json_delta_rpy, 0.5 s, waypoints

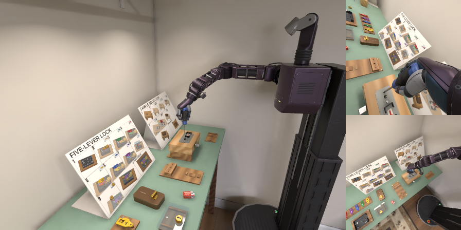R 594 30 235, -6 9 -99, 90 43 -1, 20, tips 12 20 104, 21 53 105, 4 53 105, -8 36 47, -18 35 43. Base. Camera 479 1021 652, 16 -92 -37, -99 -17 -2

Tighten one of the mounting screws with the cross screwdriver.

{"arm": {"position": {"x": -1.8, "y": -0.7, "z": -4.4}, "rotation": {"roll": -0.5, "pitch": 0.2, "yaw": -64.3}, "grip": 0.06, "thumb": {"thumb_x": 1.4, "thumb_y": 15.8, "thumb_z": -4.0}, "index": {"index_x": -1.7, "index_y": -9.5, "index_z": -3.1}, "middle": {"middle_x": 0.0, "middle_y": -8.8, "middle_z": -3.7}, "ring": {"ring_x": -0.2, "ring_y": -0.7, "ring_z": -0.3}, "little": {"little_x": 0.5, "little_y": -0.8, "little_z": 0.6}}, "base": {"forward": 0.0, "left": 0.1, "turn_left": 0.0}}
